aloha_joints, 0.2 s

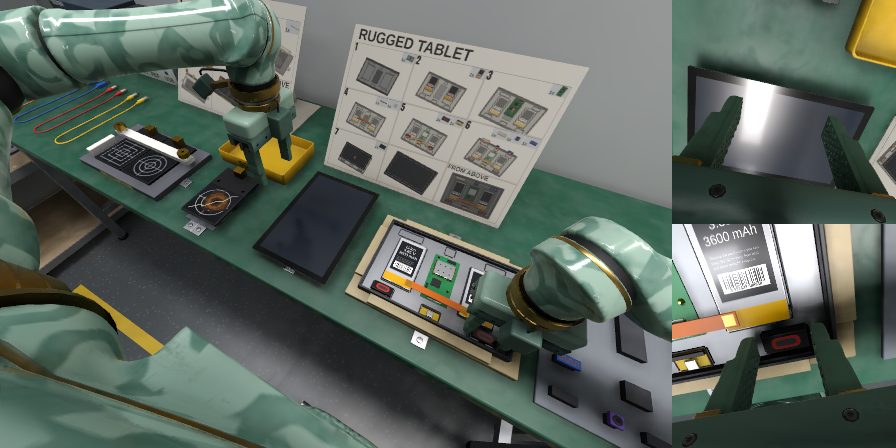R joints 84 35 -86 125 -144 115 51, 389 -108 836, 1 0 -100, 1 -100 0, 43. L joints 111 67 -95 116 130 -111 -5, 454 320 934, 0 0 -100, 100 1 0, 66. Torso joints 238. Base. Camera 175 36 1264, 53 29 -80, 49 -87 0
[1.930, 1.174, -1.654, 2.028, 2.274, -1.938, -0.081, 0.60, 1.474, 0.608, -1.495, 2.189, -2.507, 2.000, 0.894, 0.39, 0.238, 0.000, 0.000, 0.000]

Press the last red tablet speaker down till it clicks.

[1.930, 1.174, -1.654, 2.027, 2.274, -1.938, -0.081, 0.60, 1.479, 0.548, -1.497, 2.164, -2.512, 2.015, 0.920, 0.39, 0.238, 0.000, 0.000, 0.000]
